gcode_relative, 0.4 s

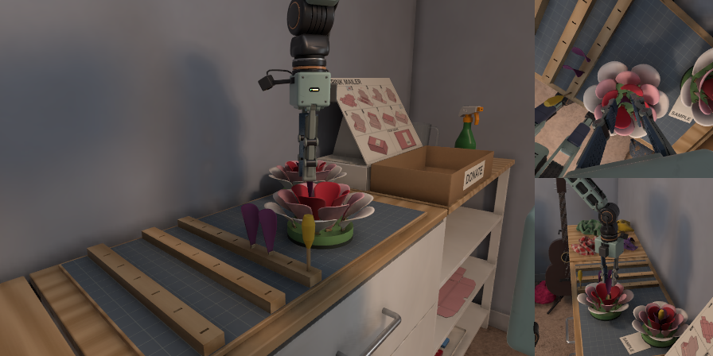R 498 -165 955, 1 3 -100, 77 -64 -1, 30. Base. Camera 75 369 1108, 69 -68 -25, -71 -70 -3

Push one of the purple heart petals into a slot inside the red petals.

G91 G1 X0.0 Y0.5 Z-2.6 A0.0 B0.0 C0.0 S29.2
